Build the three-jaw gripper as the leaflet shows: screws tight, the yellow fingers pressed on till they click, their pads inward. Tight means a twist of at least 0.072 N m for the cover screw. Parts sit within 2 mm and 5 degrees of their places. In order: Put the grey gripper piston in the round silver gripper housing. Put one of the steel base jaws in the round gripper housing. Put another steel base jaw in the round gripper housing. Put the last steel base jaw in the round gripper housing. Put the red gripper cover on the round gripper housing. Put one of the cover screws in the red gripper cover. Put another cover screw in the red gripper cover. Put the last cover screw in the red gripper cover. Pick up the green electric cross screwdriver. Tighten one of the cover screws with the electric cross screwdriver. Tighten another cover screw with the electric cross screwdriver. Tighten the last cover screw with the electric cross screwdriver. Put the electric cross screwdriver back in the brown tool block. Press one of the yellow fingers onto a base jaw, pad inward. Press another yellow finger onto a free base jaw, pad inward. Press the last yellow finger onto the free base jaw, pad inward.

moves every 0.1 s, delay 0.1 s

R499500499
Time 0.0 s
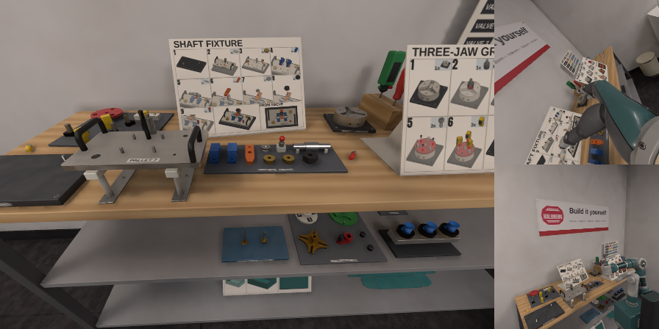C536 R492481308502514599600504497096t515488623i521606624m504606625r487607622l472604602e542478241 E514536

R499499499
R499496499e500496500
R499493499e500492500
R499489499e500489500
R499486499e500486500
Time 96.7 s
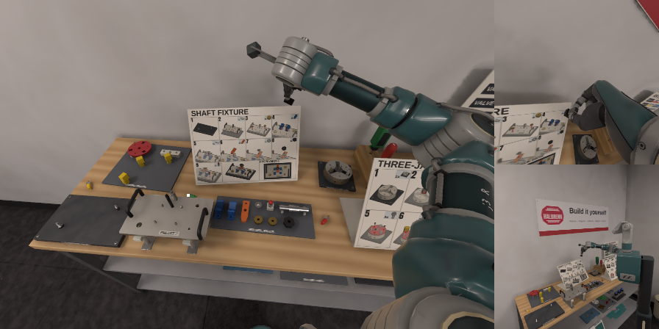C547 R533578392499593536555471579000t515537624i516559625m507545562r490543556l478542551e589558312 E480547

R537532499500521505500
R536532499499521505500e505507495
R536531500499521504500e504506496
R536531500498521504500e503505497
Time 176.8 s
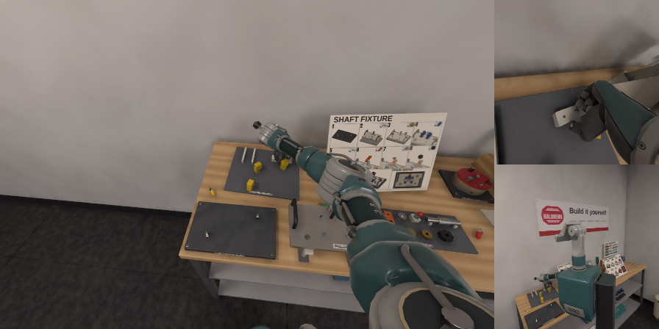C547 R538662407500600501583499556000t517536606i518558607m506544574r490540566l479539559e554593320 E480547

R499502498t500497500i500496501
Ri500496501
R499501497t500500499i500500499
Rt501505498i500499499m500500498r500501498l500500498
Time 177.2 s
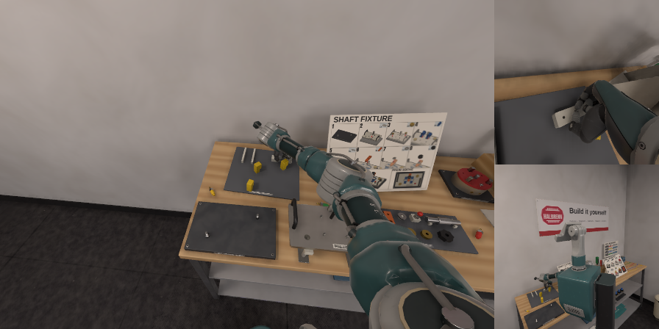C547 R538662407500600501583499556000t517534606i519554607m506544574r490540566l479539559e554593320 E480547

Rt501504499m500500497r500500497
R499499498i500498499l500500497
Rt500503499i500497499m500500497r500500497
Rt500504499i501496499m500500497r500500497l500500498
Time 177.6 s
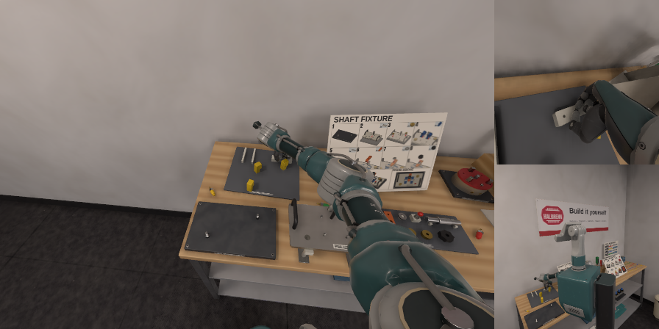C547 R538662407500600500583500556000t518535606i519555607m506544571r490540563l479539557e555593320 E480547

R499498498t500505498i501495498m500500497r500500497l500501498
Rm500500497r500500497l501501498
R500497498t501506497i501494497m500500497l501501498
R500495498m500500497r500501497l500501498
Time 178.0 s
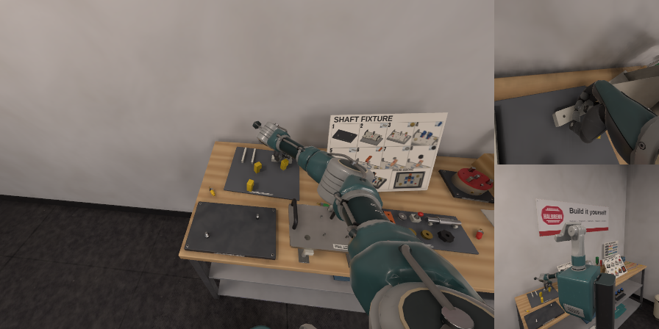C547 R538662407500600500583500556000t517536606i519555607m507544567r490540560l479540554e555593319 E480547

R499493498m500500497l500500498
R499491498
R499489498m500501498r499501498l500501498
R499487498
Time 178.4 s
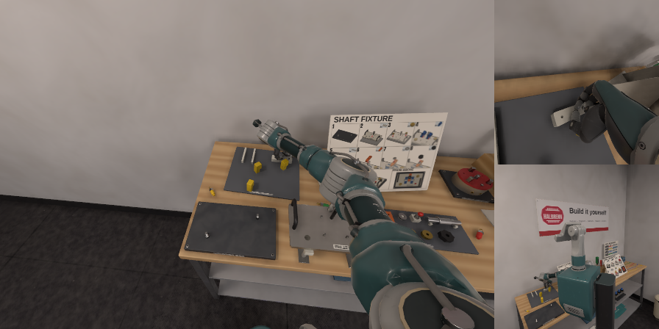C547 R538659407500600500583500556000t518536606i519555607m507544564r490541557l479540552e556592319 E480547

R500486498e504492503
R500486498m500500499r500502499
R500487499
R499489499
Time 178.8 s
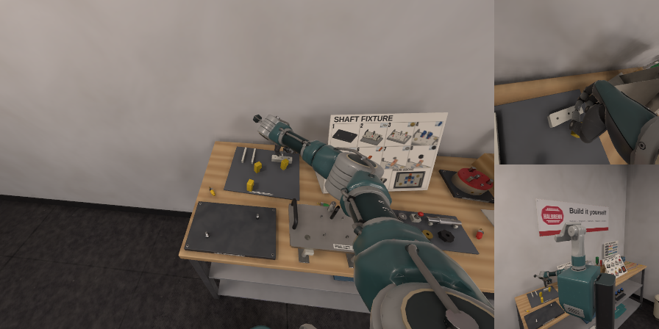C547 R538654407500600500583499556000t518536606i519555607m507545563r490542556l478542551e558589320 E480547

hold
R499498498
R499499498
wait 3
R500499498
hold
hold
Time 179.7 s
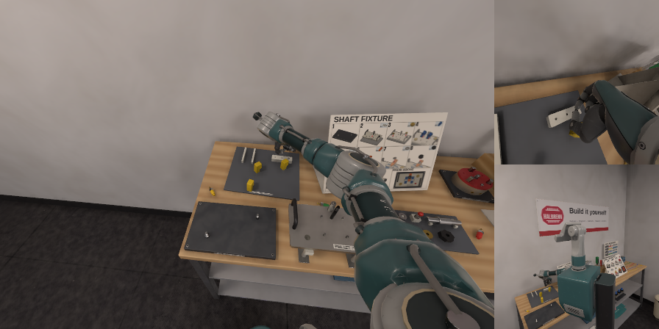C547 R538652407500600500583500556000t518536606i519555607m507545563r490543556l478542551e559588320 E480547

R500499498
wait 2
R500491498
R500483498
R500475498
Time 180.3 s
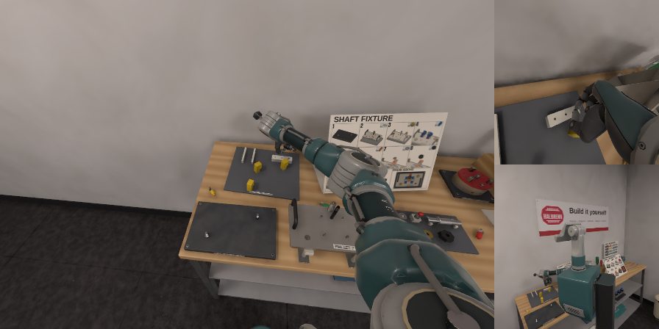C547 R538650406500600500583500556000t518536606i519555607m507545563r490543556l478542551e560588320 E480547

R501471494
R507471482
R515476469
R520484461
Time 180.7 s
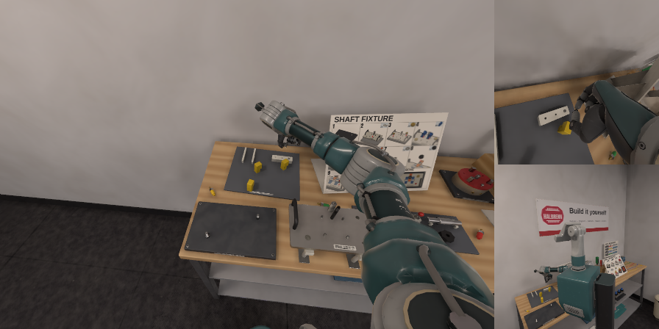C547 R541639402500600501583499556000t518536606i519555607m507545563r490543556l478542551e566585319 E480547

R521490457e542493479
R521493456
R521493456
R521494456
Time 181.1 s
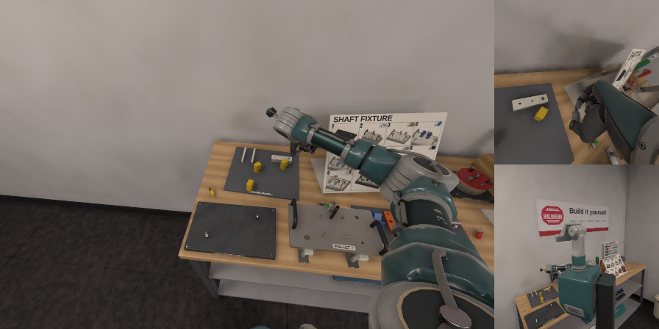C547 R549634385500600501583499556000t518536606i519555607m507545563r490543556l478542551e584582310 E480547

R521494456
R522493456
R522493456
R523492458
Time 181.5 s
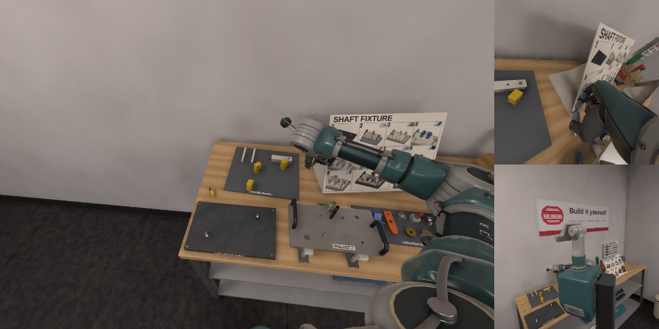C547 R560631365500600501583499556000t518536606i519555607m507545563r490543556l478542551e602575296 E480547

R525489463
R528480481
R530473500
R529470514
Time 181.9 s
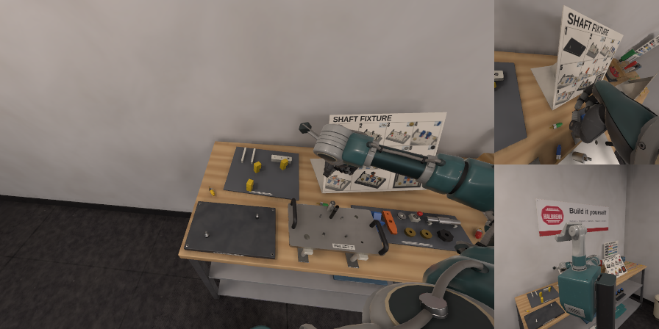C547 R570625356500600501583499556000t518536606i519555607m507545563r490543556l478542551e610566287 E480547

R528469521
R528468524
R527468524
R527468523
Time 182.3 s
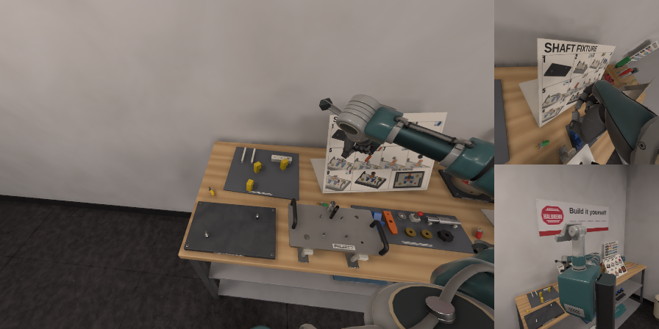C547 R582612365500600500583500556000t518536606i519555607m507545563r490543556l478542551e612561284 E480547

R527469523
R527469523
R526469523
R525470521e494499511
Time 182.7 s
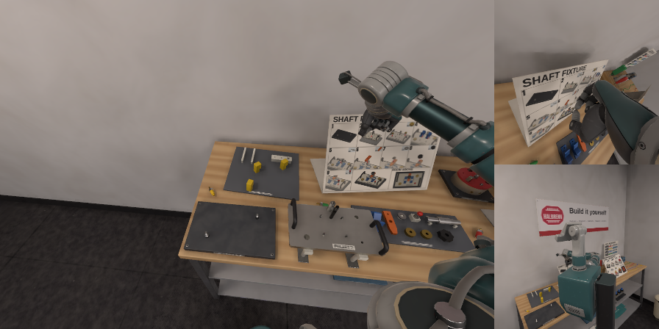C547 R594599376500600500583500556000t518536606i519555607m507545563r490543556l478542551e610561286 E480547

R523473519
R519478516t500505498
R514484511
R507490505
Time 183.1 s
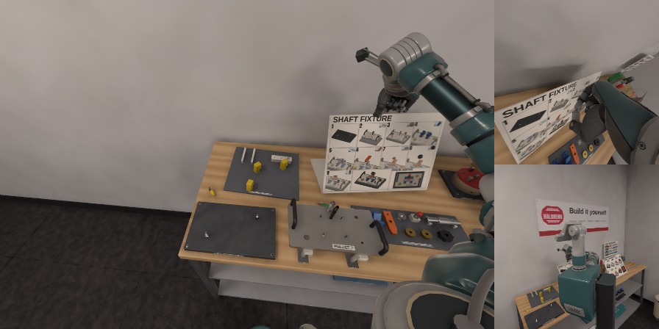C547 R603590384500600500583500556000t517536606i519555607m507545563r490543556l478542551e607562291 E480547

hold
hold
hold
hold
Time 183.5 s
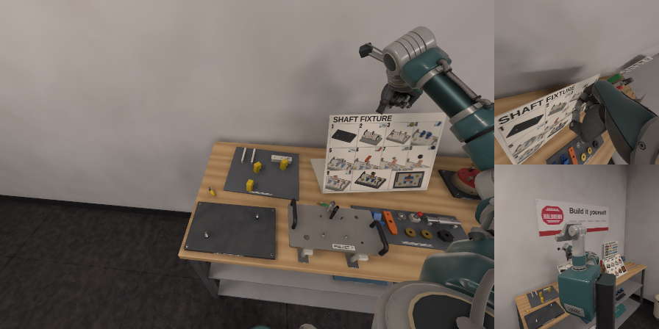C547 R605588385500600500583500556000t517536606i519555607m507545563r490543556l478542551e606562293 E480547

B499497500
B497493500
B494488500
B492484500
B490479500
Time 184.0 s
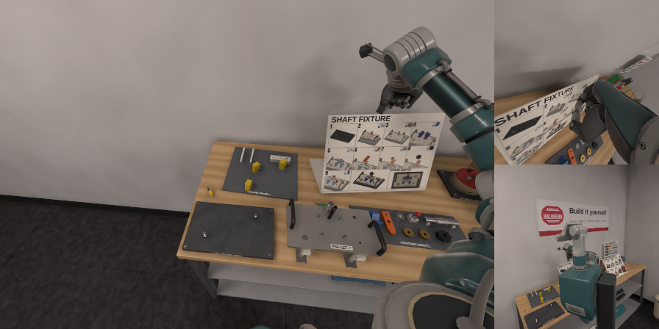C547 R605588385500600500583500556000t517536606i519555607m507545563r490543556l478542551e608562292 E480547

B489475500
B487471500
B485467500
R499499499 B483464500
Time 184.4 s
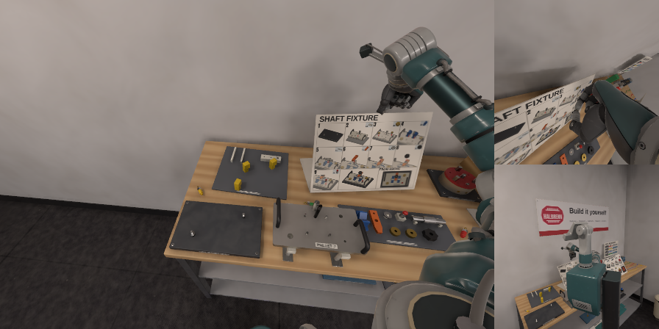C547 R605588385500600500583500556000t517536606i519555607m507545563r490543556l478542551e607562293 E480547

B482461500
B481459499
B480456499
B479455500
